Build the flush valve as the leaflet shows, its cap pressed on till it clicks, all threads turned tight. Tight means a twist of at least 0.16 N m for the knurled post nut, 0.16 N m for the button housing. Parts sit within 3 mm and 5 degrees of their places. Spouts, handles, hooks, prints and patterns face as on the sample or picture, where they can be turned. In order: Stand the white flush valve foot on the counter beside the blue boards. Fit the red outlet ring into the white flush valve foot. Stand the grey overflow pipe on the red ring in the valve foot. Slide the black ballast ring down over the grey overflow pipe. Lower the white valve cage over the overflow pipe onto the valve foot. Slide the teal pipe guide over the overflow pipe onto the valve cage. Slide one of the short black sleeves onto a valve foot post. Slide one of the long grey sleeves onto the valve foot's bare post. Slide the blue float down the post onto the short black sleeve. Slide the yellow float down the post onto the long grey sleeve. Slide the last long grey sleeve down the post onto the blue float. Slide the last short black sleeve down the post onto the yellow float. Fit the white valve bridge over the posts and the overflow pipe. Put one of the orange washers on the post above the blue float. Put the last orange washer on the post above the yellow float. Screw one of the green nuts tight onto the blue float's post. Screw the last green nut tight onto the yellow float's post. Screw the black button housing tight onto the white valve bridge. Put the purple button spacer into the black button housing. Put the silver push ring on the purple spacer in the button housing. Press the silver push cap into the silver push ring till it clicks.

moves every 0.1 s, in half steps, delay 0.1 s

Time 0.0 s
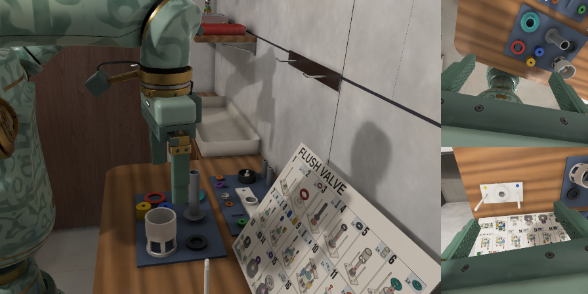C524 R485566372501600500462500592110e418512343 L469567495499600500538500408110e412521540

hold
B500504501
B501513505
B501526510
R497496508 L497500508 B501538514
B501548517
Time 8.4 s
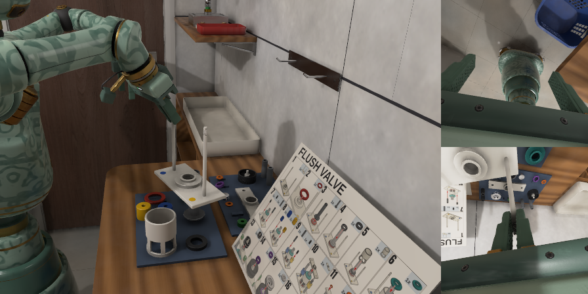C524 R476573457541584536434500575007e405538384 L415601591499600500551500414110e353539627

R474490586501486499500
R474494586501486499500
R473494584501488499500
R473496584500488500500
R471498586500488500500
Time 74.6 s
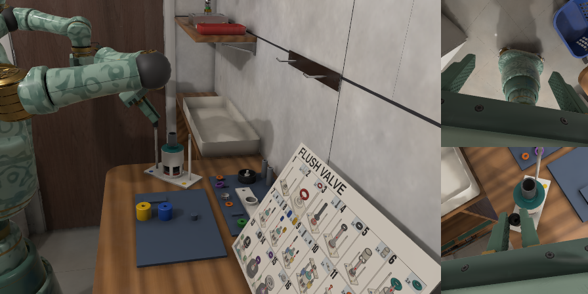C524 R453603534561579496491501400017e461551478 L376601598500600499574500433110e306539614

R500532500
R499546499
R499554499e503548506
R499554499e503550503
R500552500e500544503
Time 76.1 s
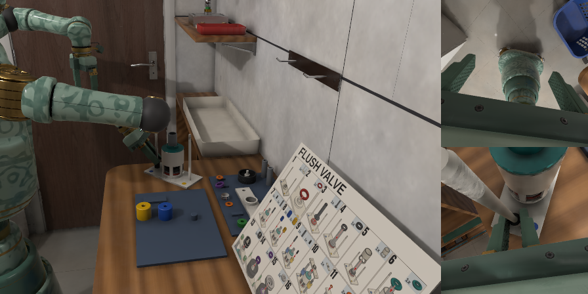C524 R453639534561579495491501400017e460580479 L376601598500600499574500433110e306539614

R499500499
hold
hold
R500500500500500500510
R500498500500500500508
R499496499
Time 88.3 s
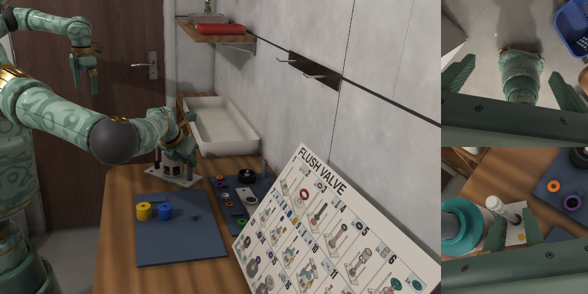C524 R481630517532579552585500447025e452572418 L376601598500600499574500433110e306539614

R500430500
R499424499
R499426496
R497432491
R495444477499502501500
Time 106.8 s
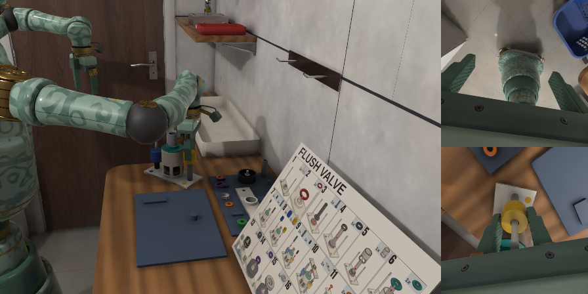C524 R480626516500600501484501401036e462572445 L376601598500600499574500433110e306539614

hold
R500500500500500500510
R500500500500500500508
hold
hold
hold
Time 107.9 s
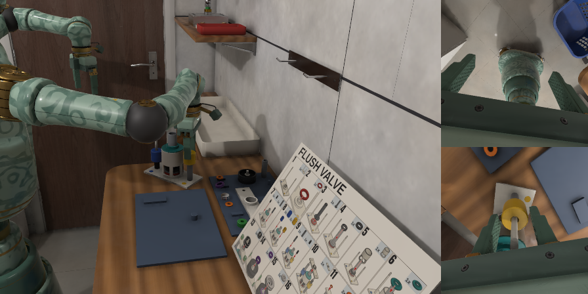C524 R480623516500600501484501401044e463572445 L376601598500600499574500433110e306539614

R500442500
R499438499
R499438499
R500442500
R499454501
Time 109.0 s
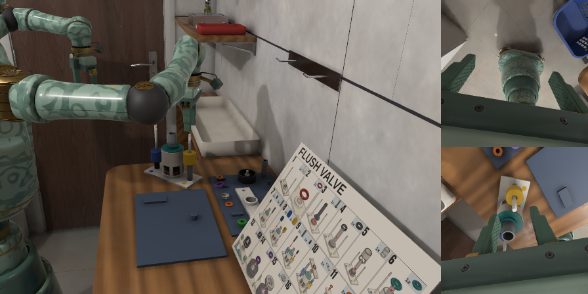C524 R480601516500600501485501401044e463562447 L376601598500600499574500433110e306539614

B497493505
B495485511
B493477517
B490469522
B488463526
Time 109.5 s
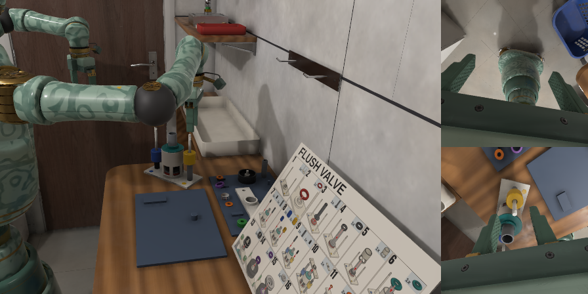C524 R483601515500600501488501401044e467562446 L375601593500600499577500436110e305539608

B487459529
B486457531
B485455532
B486455532
B486456531
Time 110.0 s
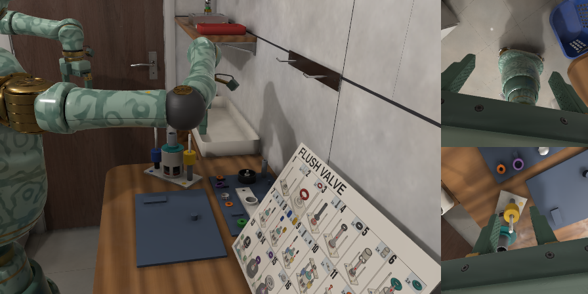C524 R492601511500600501501501400044e487562440 L376601574500600499584500446110e304539579

B487459529
B488463526
B490469522
B492476517
B495484512
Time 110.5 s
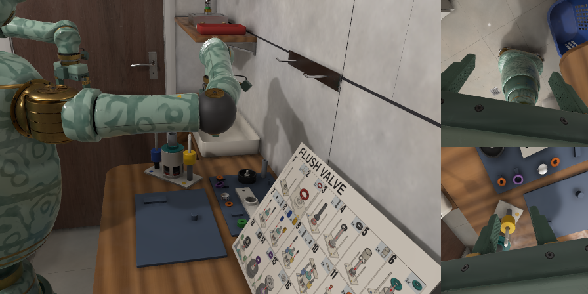C524 R500602509500600501510501401044e501562438 L378601561500600499589500454110e306539559

B497492506
hold
hold
hold
hold
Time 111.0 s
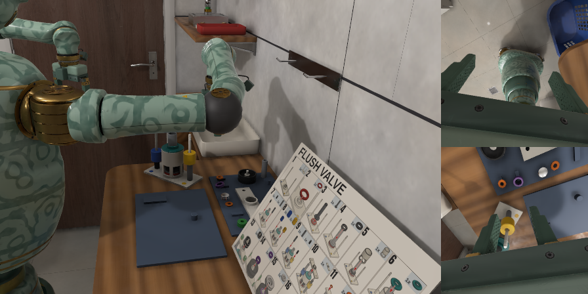C524 R500601509500600501511501401044e502562438 L378601560500600499589500455110e306539557

R501500499
R507506502500502497500
R515514507502504493500
R534526515502510487500
R553534521500516480487
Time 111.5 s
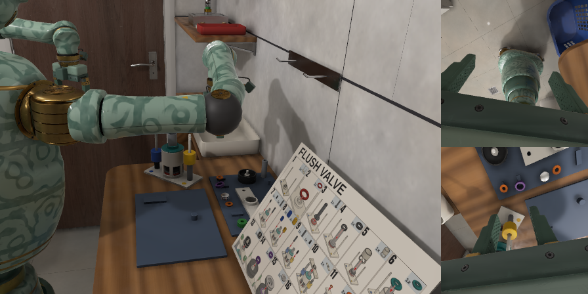C524 R503604510503600501509501400044e502563438 L378601560500600499589500455110e306539557

R567538527501520475500
R576540530501522472500
R578542530501522469500
R578542530499522467500
R577542529498522469500
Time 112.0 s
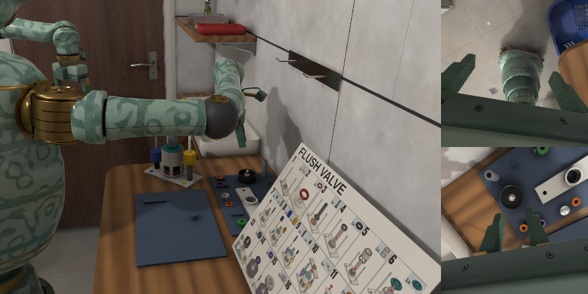C524 R522615518527596498489500401031e501568446 L378601560500600499589500455110e306539557

R574538529496522470500
R563534523495518474500
R546530517498514480500
R529520511499508487500
R517510506500504492500
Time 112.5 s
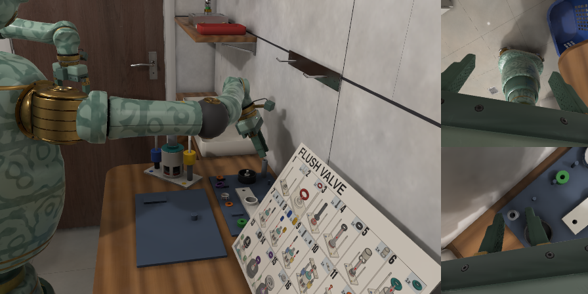C524 R539625524546588487472500404031e495574461 L378601560500600499589500455110e306539557

R507504502500502494500
hold
hold
R500506500
R500516500
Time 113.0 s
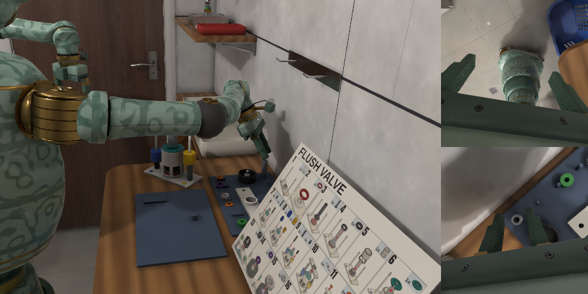C524 R540626524548587487471501404031e495575462 L378601560500600499589500455110e306539557

R499528499
R499534499
R500526500
R500514500
hold
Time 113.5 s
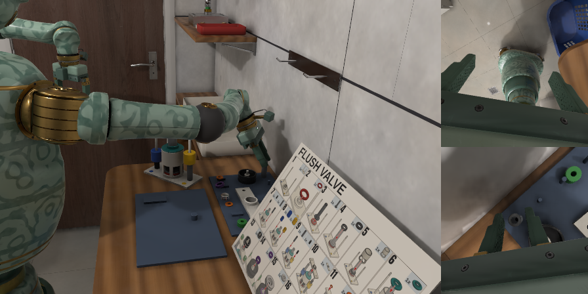C524 R540633524548587487471501404031e494578463 L378601560500600499589500455110e306539557

R499500499
R499498499500500500481
hold
R500498500
hold
R500498500500500500494
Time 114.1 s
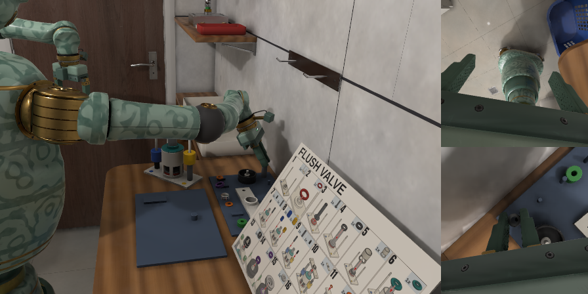C524 R540634524548587487471501404017e494578463 L378601560500600499589500455110e306539557

R499492499
R499484499
R500476500
R499470499
R492464500
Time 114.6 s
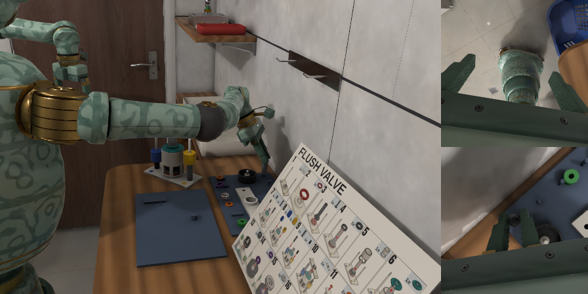C524 R540630524548587487471501404017e494577463 L378601560500600499589500455110e306539557

R480462500
R458460502
R436460506e504478496
R419460508e503472500
R409460509
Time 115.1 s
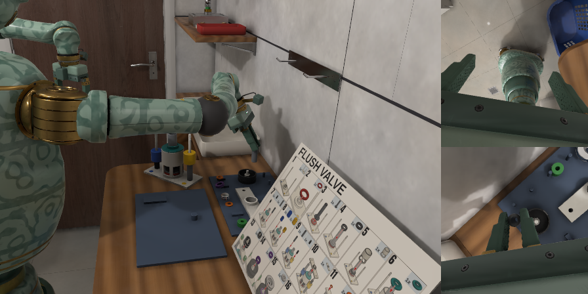C524 R529619526548587487472502404017e496572461 L378601560500600499589500455110e306539557

R408460508
R408458508
R406460509
R406460509
R406460509
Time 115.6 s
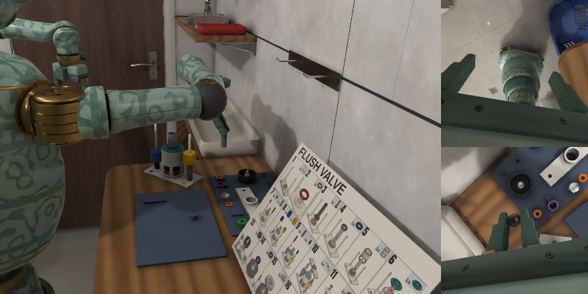C524 R504609528548587487472501404017e495564464 L378601560500600499589500455110e306539557

R406460509
R405460508
R405460508
R406464509
R406468509e452440537 Le500500500
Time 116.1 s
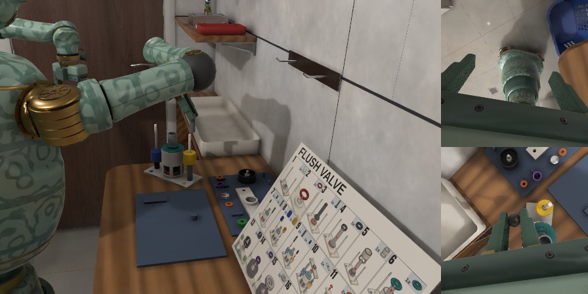C524 R477597531548587487472501404017e485547475 L378601560500600499589500455110e306539557

R406470509e448442536
R409476509
R423486507
R442496503
R465502503
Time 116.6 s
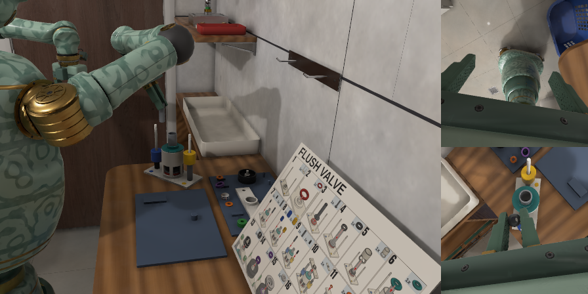C524 R456592533548587486472501404017e474536483 L378601560500600499589500455110e306539557

R482504501
R492502500
hold
hold
hold
R501502499
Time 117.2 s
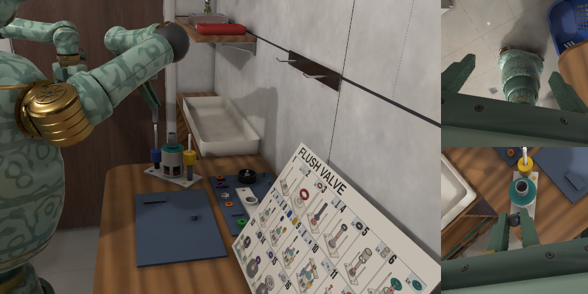C524 R452593534547587486472500404017e471535485 L378601560500600499589500455110e306539557

R500504497
R499506499501500501500
R499506499
R499508499
R500508500
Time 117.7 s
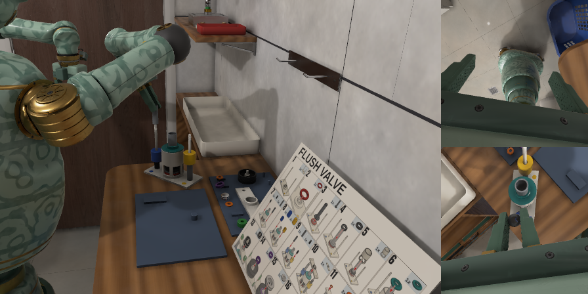C524 R452595534547587487472501404017e472537485 L378601560500600499589500455110e306539557

R500508500
R499506499
R500506497
hold
hold
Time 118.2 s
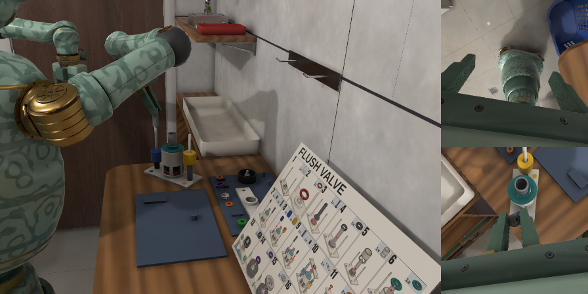C524 R453597534547587487471501404017e472538486 L378601560500600499589500455110e306539557

hold
R499506499
R499516499
R500534500
R500550500
R499556499
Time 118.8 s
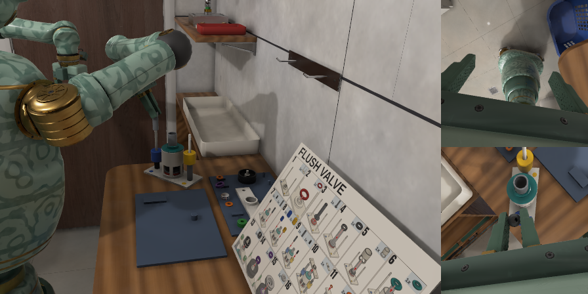C524 R452601534547587487471501404017e473541486 L378601560500600499589500455110e306539557

R499556499e508550509
R499550499e507546507
R500542500
R500526500
R499514499
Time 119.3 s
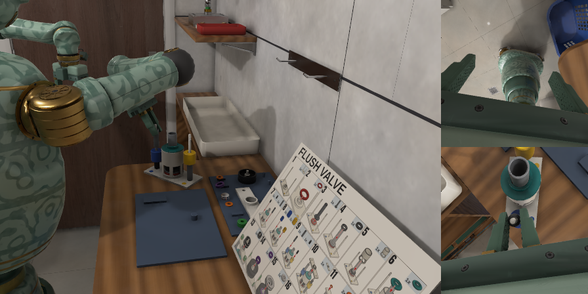C524 R452616534547587486471501404017e474553489 L378601560500600499589500455110e306539557

hold
hold
hold
R499498499500500500510
R500500500500500500508
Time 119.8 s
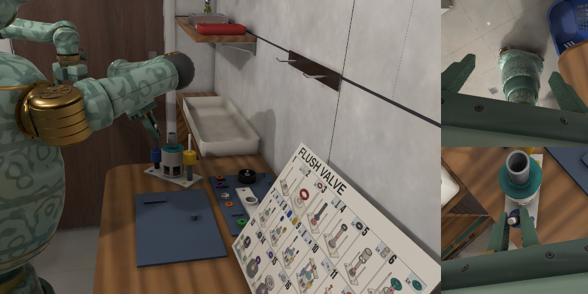C524 R452617534547587487471501404017e474553489 L378601560500600499589500455110e306539557

R501500499
hold
R499492499
R499482499
R499470499
